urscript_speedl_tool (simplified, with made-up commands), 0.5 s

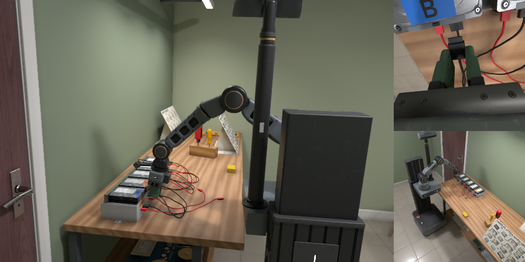R -153 498 1146, -16 99 3, 15 -1 99, 20. Base. Camera 598, 1 20 98, 100 -3 0

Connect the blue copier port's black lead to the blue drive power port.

speedl(in_tool([0.027, 0.000, 0.005, 0.03, 0.01, -0.03]), a=5)
rq_move(255)
set_base([0.000, 0.000, 0.000])
